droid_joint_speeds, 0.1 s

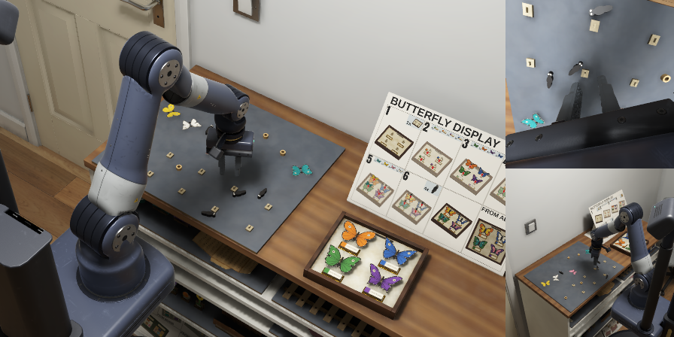R joints 7 31 101 0 48 145, 451 -46 87, 0 0 -100, -47 88 0, 26. Torso joints 527. Base. Camera -619 -777 1443, 59 37 -72, 55 -83 3

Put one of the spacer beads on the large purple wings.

[-0.62, -0.04, 0.07, -0.05, -0.03, 0.37, 0.76, 0.000, 0.000, 0.000, 0.00]
